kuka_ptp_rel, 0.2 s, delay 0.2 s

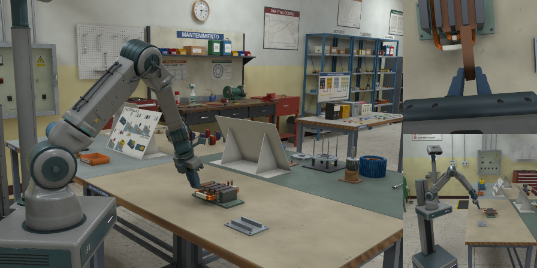R joints -33 38 26 110 -58 21 58, 407 448 962, 27 27 -93, 71 -70 0, 19. Torso joints 596. Base. Camera 519 -1005 1412, -6 98 -17, 100 6 1

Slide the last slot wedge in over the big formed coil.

PTP_REL {A1 -3.50, A2 1.07, A3 -0.99, A4 -1.35, A5 -0.50, A6 0.68, A7 2.75}
GRIP(11.3)
